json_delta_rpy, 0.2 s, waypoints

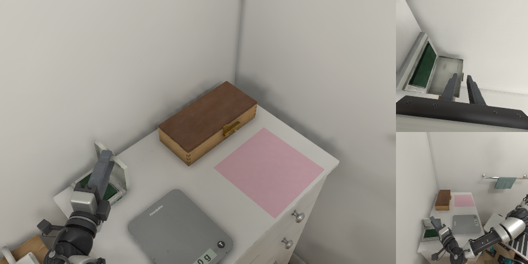R 516 623 106, 99 -10 -4, 4 -4 100, 30. Camera -47 371 874, 65 3 -76, 4 -100 0

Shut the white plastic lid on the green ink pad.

{"arm": {"position": {"x": -0.8, "y": -0.4, "z": 0.0}, "rotation": {"roll": 0.5, "pitch": 0.7, "yaw": 0.0}, "grip": 0.26}}
